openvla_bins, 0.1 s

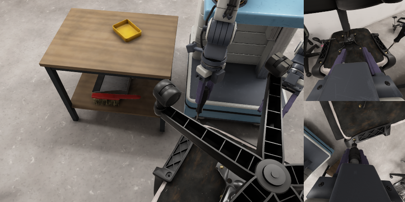R 166 -11 779, -3 68 73, -81 41 -41, 27. L 375 39 753, -55 83 -8, -79 -49 36, 50. Camera 1288, -1 -59 -81

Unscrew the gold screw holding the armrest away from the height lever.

128 128 128 127 156 159 0 128 128 128 128 128 128 159
